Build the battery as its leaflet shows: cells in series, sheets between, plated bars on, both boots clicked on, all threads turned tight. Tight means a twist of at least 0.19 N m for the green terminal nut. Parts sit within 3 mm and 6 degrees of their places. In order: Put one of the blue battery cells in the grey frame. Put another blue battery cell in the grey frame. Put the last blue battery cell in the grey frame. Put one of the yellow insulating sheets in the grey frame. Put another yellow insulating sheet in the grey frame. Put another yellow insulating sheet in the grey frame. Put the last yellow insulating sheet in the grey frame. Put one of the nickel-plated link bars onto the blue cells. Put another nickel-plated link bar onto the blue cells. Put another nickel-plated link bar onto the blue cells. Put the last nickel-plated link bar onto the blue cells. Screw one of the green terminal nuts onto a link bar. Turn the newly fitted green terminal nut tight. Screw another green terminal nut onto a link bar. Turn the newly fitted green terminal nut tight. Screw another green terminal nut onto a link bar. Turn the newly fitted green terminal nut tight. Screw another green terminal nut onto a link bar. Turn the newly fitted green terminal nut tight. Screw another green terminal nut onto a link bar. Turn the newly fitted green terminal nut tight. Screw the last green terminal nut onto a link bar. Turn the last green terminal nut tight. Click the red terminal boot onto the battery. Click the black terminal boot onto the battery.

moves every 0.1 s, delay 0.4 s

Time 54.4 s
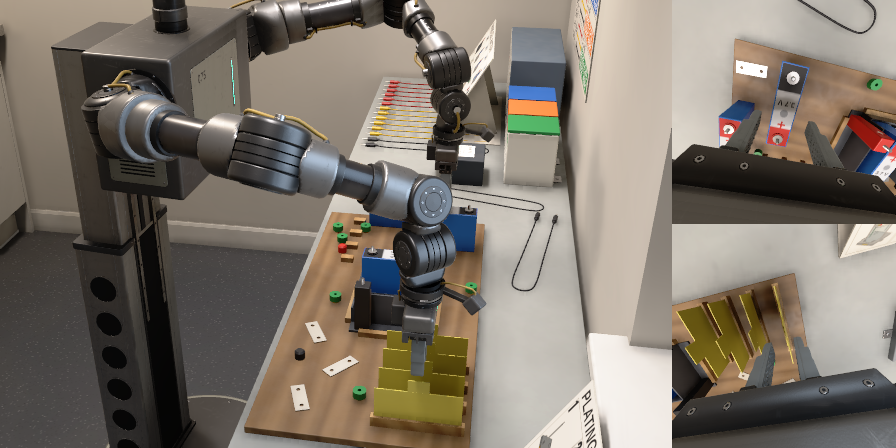C528 R535713531500600500483500401028e480617524 L561713686501600500483501402062e537615734

L500513500
L500505499500500499500
L500501499
hold
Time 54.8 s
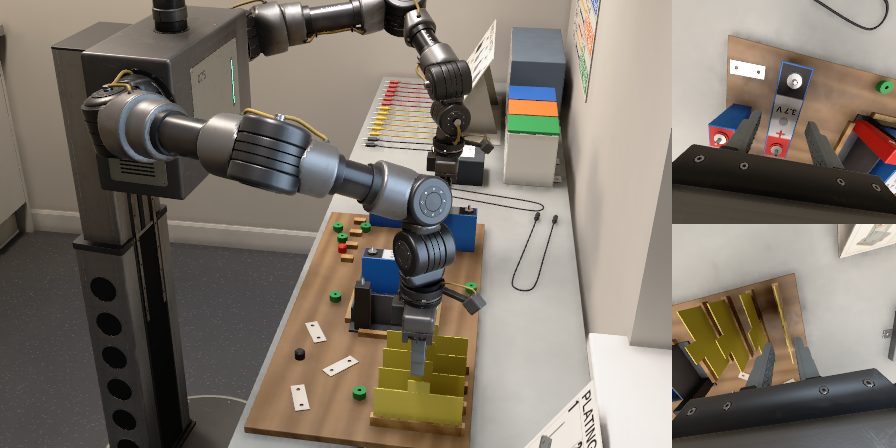C528 R535713531500600500483500401028e480617524 L562721686500600500483500401062e538619733

R500500500
hold
L500500501500500500460
L500499501500500500460
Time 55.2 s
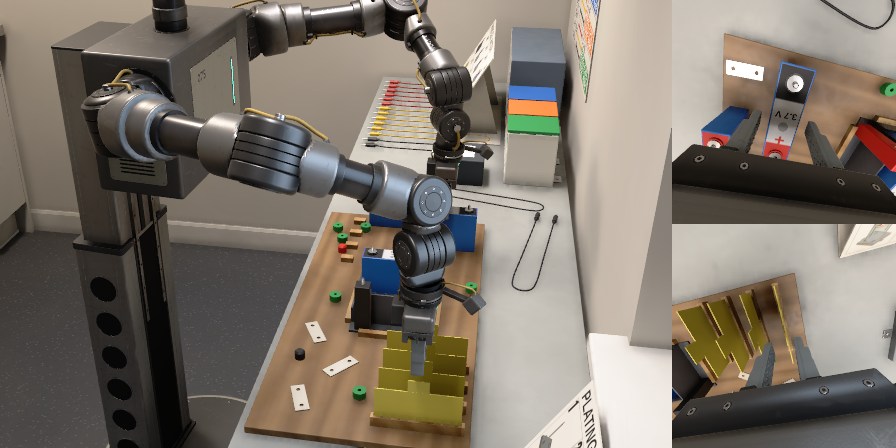C528 R535713531500600500483500401028e480617524 L562723686500600500483500401062e538621732

L500499500500500500460
L500500500500500500460
L500500500500500500460
hold
hold
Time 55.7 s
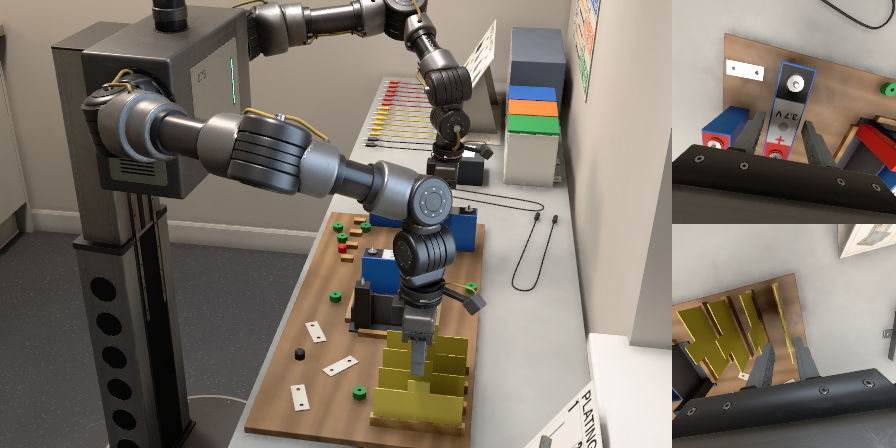C528 R535713531500600500483500401028e480617524 L562723686500600500483500401045e538621732

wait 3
L499496499
L498491497
L496481491
L493470484
L487460474
L482452467
L478450458
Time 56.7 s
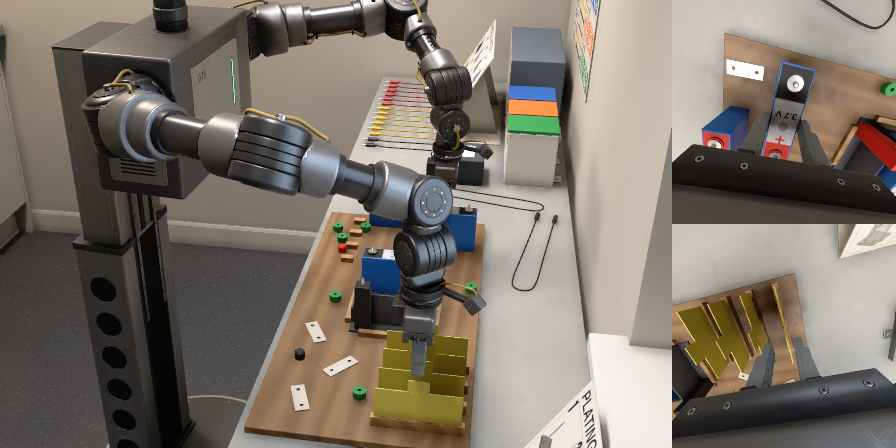C528 R536713531500600500483500401028e480617524 L561723686500600500483500401040e538621732

L477454453e497472467
L474459449e496474460
L473461446e494475457
L472465446e492478455
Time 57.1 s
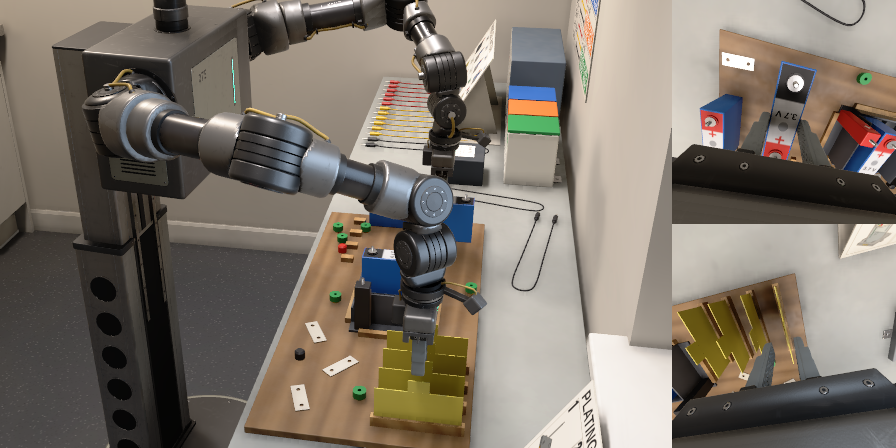C528 R536713531500600500483500401028e480617524 L557710677500600500484500401040e538613728

L472469444e490481452
L472476444e487481449
L472483445e483481447
L474494450e485491451
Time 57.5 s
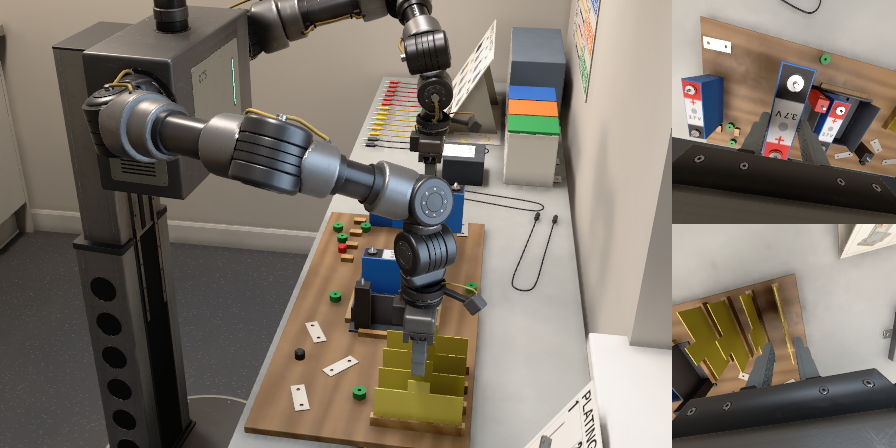C528 R536713531500600500483500401028e480617524 L549695658500600500484500401040e537603714

L478503457e488502458
L483511469e493510468
L489513480e495511477
L494510490e498508487
